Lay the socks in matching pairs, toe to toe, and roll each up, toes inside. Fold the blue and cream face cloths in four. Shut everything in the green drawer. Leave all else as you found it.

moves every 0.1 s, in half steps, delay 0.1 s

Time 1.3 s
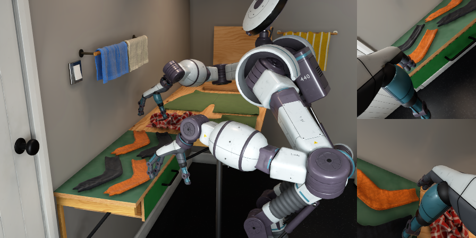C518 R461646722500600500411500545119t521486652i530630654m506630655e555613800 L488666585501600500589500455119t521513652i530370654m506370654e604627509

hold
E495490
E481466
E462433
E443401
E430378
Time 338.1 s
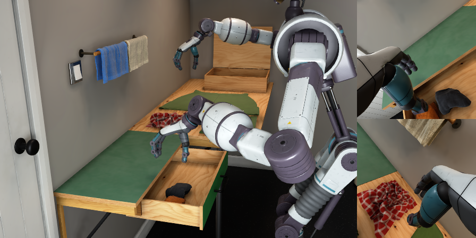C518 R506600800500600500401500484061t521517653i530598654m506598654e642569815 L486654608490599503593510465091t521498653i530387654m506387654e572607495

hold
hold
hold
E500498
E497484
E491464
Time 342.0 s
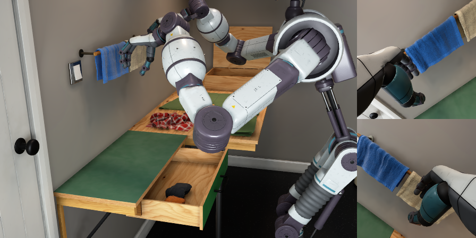C518 R470555721461592504408461509052t521522653i530594655m506595654e571580791 L451567637466592516584538462052t521478653i530406655m506406655e518598533

R452468441e433480456 L462440533504500507500
R444468443e431478450 L457440536
R435468447e432474445 L451440536501500504500
R428474455 L445446539
R427480465 L441458538
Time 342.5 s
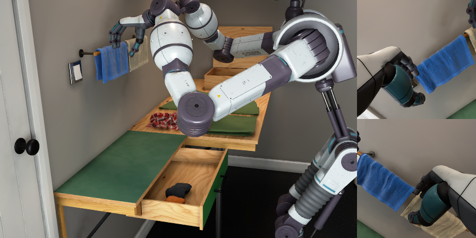C518 R457547707459591505410458511052t521522653i530594655m506595654e556575780 L441552646462591518582542462052t521478653i530406655m506406655e508591545

R429488477 L440472536
R439500491 L445490529
R451508499 L451500521
R464512504 L464508514
R475510506 L477508507e498498502
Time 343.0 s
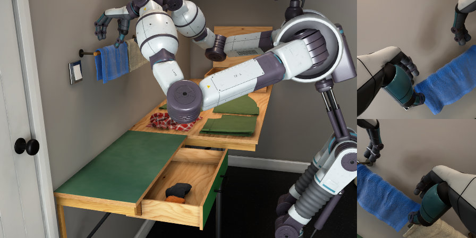C518 R439545702459591505410459511052t521522653i530594655m506595655e545572770 L426546655462591518582542462052t521478653i530406655m506406655e501586558

R488508503500500502500 L488504503
R498502500
hold
hold
hold
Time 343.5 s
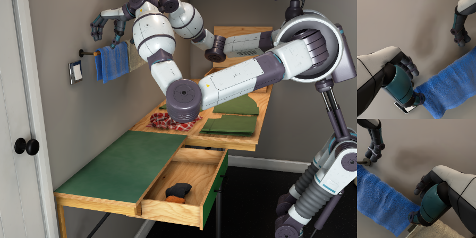C518 R436546702458591505410458511052t521522653i530594655m506595655e545573769 L422547656462591518582542462052t521478653i530406655m506406655e501585558

R496504501 L498506500
R494508501 L496510501
R494510501 L494512501
R494508501 L494510501
R495508503 L496510501
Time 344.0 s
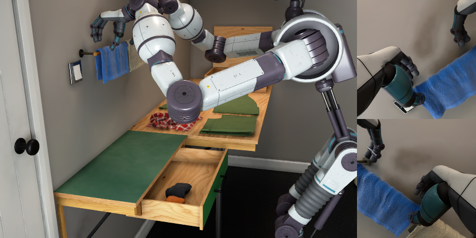C518 R434548703458591505410458511052t521522653i530594655m506595655e545574769 L421549656462591518582542462052t521478653i530406655m506406655e501587558

R495508503 L496510501
R497508503e503498505 L496510501
R496508501 L496510501
R494508501 L496512501
R494508501 L494510501
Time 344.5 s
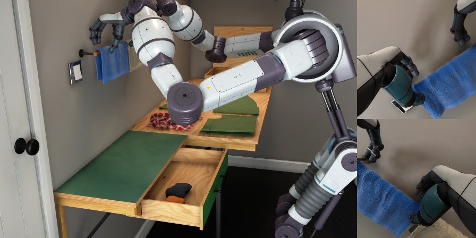C518 R433550703458591505410458511052t521522653i530594655m506595655e546574769 L421551656462591518582543462052t521478653i530406655m506406655e502588558

R495508503 L494510501
R495508503 L496510501
R495510503 L496512501
R496508501 L496512501
R496510501 L496512501
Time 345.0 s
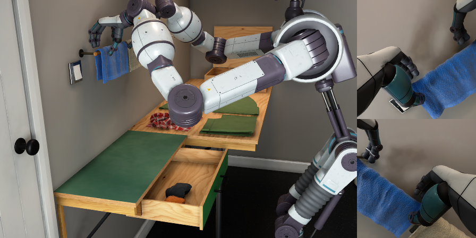C518 R432552704458591505410458511052t521522653i530594655m506595655e546575769 L419554656461590518582543462052t521478653i530406655m506406655e502589558

R494508501 L496510501
R494508501 L496508501
R496506501 L496506501
hold
hold
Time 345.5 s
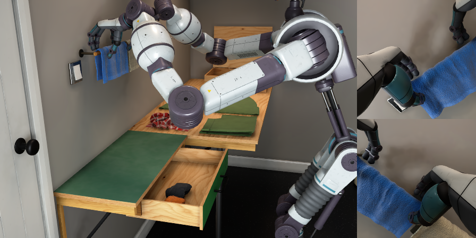C518 R430555704458591505410458511052t521522653i530594655m506595655e546576769 L418557657462591518582542462052t521478653i530406655m506406655e503591558

hold
Rt500504500i500497500m500497500 Lt500496500i500503500m500503500
Rt500506500i500495500m500495500 Lt500494500i500505500m500506500
Ri500495500m500495500
Rt500505500i500495500m500495500 Lt500495500i500505500m500506500
Rt500504500i500495500m500495500 Lt500496500i500505500m500506500
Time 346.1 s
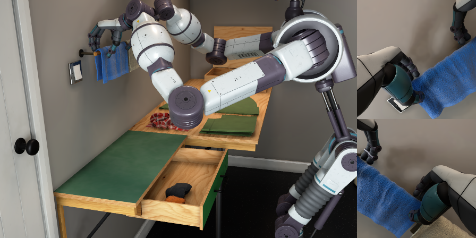C518 R430555704458591505410458511040t521528653i530589655m506589654e546576769 L418557657462590518582543462040t521472653i530411655m506412655e503591558

Rt500504500i500495500m500495500 Lt500496500i500505500m500506500
Rt500504500i500495500m500495500 Lt500496500i500505500m500506500
Rt500504500i500495500m500495500 Lt500495500i500505500m500506500
Rt500504500i500495500m500495500 Lt500495500i500505500m500506500
Rt500504500i500494500m500495500 Lt500495500i500505500m500506500
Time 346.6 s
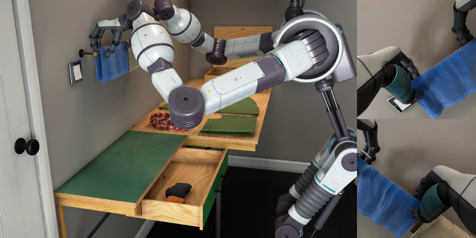C518 R430555704458591505410458511028t521533653i530582655m506582655e546576769 L418556657461590518582543462027t521467653i530418655m506420655e503591558

Rt500505500i500494500m500495500 Lt500495500i500506500m500506500
Rt500505500i500494500m500495500 Lt500495500i500506500m500507499
Rt500505500i500493500m500495500 Lt500495500i500507500m500503499
Rt500506500i500497499m500494500 Lt500495500i500503499
Rt500507499m500494499 Lt500494500
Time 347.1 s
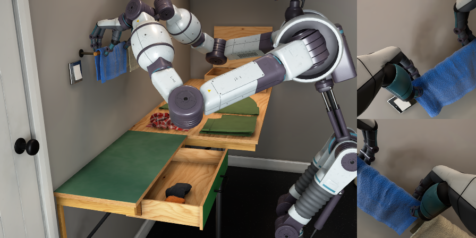C518 R430554704458590505410457511019t521537654i530578656m506576656e546576769 L418556657461590518582543462019t521461654i530420656m506423656e503591558

Rt500503499m500496499 Lt500493499
Rt500507498i500491498 Lt500496499i500506499
Rt501508498i500490498m500496498 Lt500493498i500509498m500506498
hold
hold
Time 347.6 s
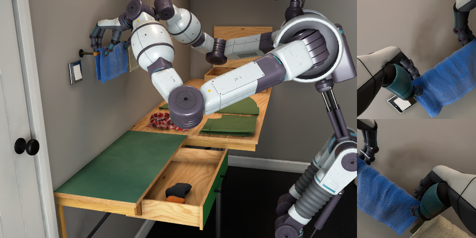C518 R430554704458590505410457511018t521538654i530578656m506576656e546576769 L418556657461590518582543462018t522460654i530420656m506423656e503591558

Lm500505498
hold
hold
hold
hold
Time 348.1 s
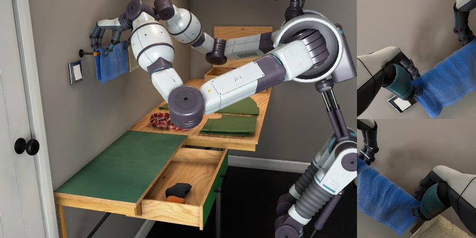C518 R430554704458590505410457511018t521538654i530578656m506576656e546576769 L418556657461590518582543462018t522460654i530420656m506423656e503591558

hold
hold
hold
hold
hold
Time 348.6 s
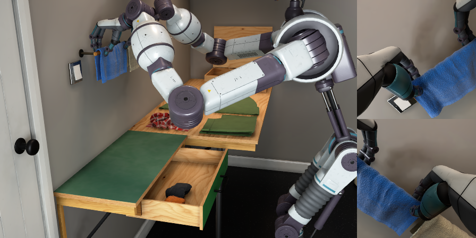C518 R430554704458590505410457511018t521538654i530578656m506576656e546576769 L418556657461590518582543462018t522460654i530420656m506423656e503591558

hold
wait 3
R502500500t501510498i500490498m500496498 L502502498t500491497i500509498
Rt501513497i500488497m500495498 L502500498t501488496i499511497m500506497
R504498499 L502498498
R504498499m500495498 L504498499
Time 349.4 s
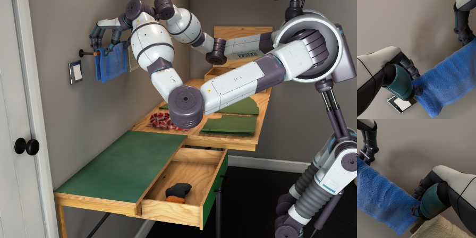C518 R430554704458591505410457511017t522539654i530577656m506575655e546576769 L418556657461590518582543462017t522459654i530421656m506423655e503591558

R504498499 L503498497i500511497m500506498
R504498499t500512497m500494498 L503496497
R502498500
R502498500i499489497 L504498499
R502500500i499490497 L504498499
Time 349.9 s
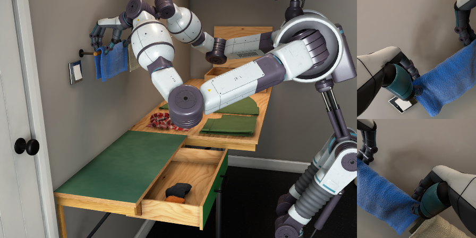C518 R431553704458590505410457511010t522543653i530574655m506573655e546576769 L419555656461590518582543462014t522458653i530423655m505424655e502590558

R502502500i499491497
R500502500t500507498i500493498m500497499 L500504500
L500504500
R500500500 L500502498
R500498500 Li500504499
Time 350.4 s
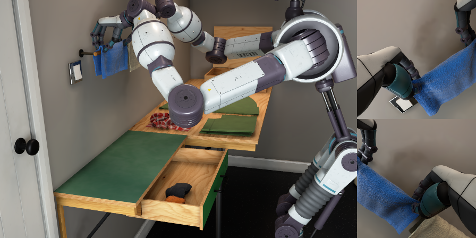C518 R432552704458590505410457511004t522546653i530570654m505571654e546575769 L419554656461590518582543462003t522451651i530427654m506428654e502590558

R500498500t500507498 L500500500500500498500
R500498500i500494498
R502496500 L502500500
R502496500m500497499 L502498498
R502496500 L502496498
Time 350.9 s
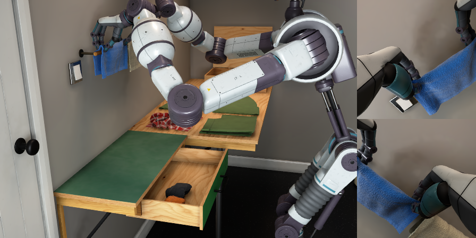C518 R432551704458591505410458511003t522547653i530569654m506570654e546575769 L420553656462591518582542462003t522451651i530428654m506428654e502589558

R502496500
R502496500 L502498500
R502496500t500507498 L502496500
R502496500
R502496502 L502496500
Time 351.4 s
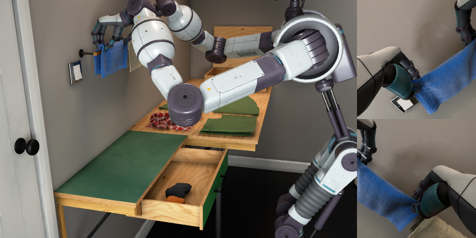C518 R433550704458591505410458511002t522547653i530569654m505569654e546574769 L420552656462591518582542462002t522451651i530428654m506429653e502589558

Ri499493498
R502496500 L502496500
R502496500
R502496500t500508498 L502496498
hold
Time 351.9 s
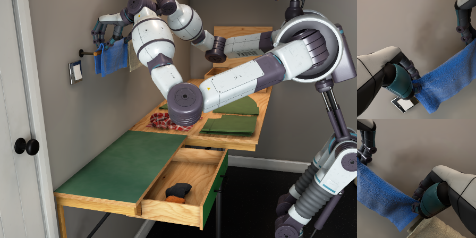C518 R433549704458591505410458511002t522546653i529569655m505569654e546574769 L420551656462591518582542462002t522451651i530428654m506429653e502588558

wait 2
Rm501497500
Rt501510497i500491497m501497499 Lt500494499i500505499m500501500
R500498500t501515495i500488496m501495498 L500498500t501489497i500508497m500503499
R500494500t501517494i500487495 L500494500t501488496i500509497m500504499
R502490500m500495498 L502488502t501488496i499510497
R503486497 L504486501
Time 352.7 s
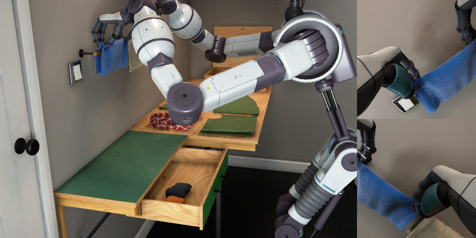C518 R433548704458591505410458511001t522547653i530568655m506568654e545573769 L421550656462591518582542462000t523450651i530428654m506431653e501587558

R503482497 L504482501m501503499
R505478495 L506478501t501487496i500511496
R507476494 L508474500m500503499
R509472494e496478501 L510472500
R511468495 L512468499m500504498
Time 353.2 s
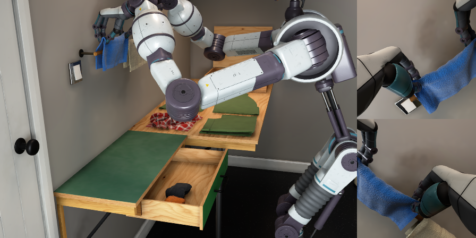C518 R435542703458591505410458511001t522547653i530568655m506568654e544569769 L422544656462591518582542462000t523450652i530428654m506431654e500584559

R515464495 L516466498i499512496
R523462493 L523464495
R527460492 L527460492
R531464493 L530462489t501487495
R535470492 L535470490
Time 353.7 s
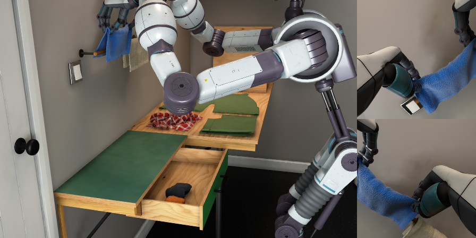C518 R441532701458591505410457511001t522547653i530568655m506568654e543564768 L429534654462591518582542462000t522450652i529428655m506431653e498579560

R541474491 L541474489e499482488
R543478488 L544476488e501484485
R546482486 L546482486e503488485
R546488486 L544488486
R541498489e506494509 L541498489
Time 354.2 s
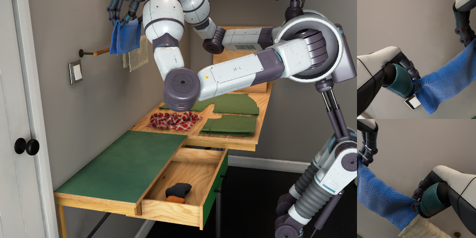C518 R452526698457590505410457511001t522547653i530568655m506568654e543561769 L439528651461591518582543462000t522450652i529428655m506431653e499576557

R535508490 L537510492
R533522491 L533524493
R531534493 L529534492
R525544494 L525542490
R521542493 L521542493
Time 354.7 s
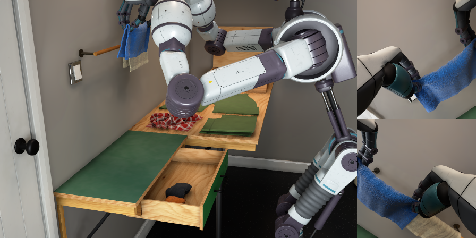C518 R462533695458590505410457511001t522547653i530569655m506568654e546565773 L449535648462591518582542462000t522450652i529428655m506431653e502581551

R511526495 L512526497
R504508499 L504510499
hold
hold
hold
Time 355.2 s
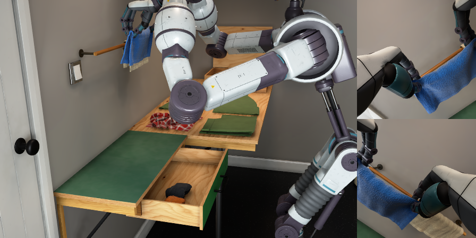C518 R464536695458591505410458511001t522547653i530568655m506568654e547568773 L451539648462591518582542462000t522450652i529428655m506431653e504584549

hold
hold
hold
hold
hold
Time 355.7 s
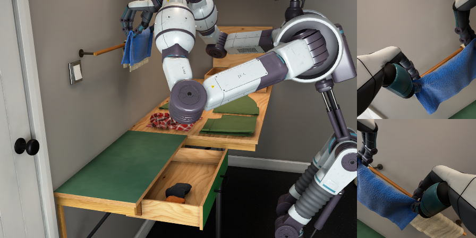C518 R464536695458591505410458511001t522547653i530568655m506568654e547568773 L451539648462591518582542462000t522450652i529428655m506431653e504584549

hold
hold
hold
hold
hold
